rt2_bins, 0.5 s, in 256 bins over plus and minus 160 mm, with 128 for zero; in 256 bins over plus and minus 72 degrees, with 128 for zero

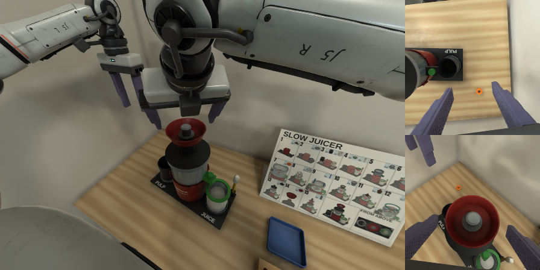R 401 218 387, 44 37 -82, 64 -77 0, 128. L 446 469 354, 0 0 -100, -7 100 0, 72. Base. Camera 146 39 585, 70 35 -62, 45 -89 0

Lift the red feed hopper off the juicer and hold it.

0 144 140 96 128 128 128 0 128 128 128 128 128 128 111 128 128 128
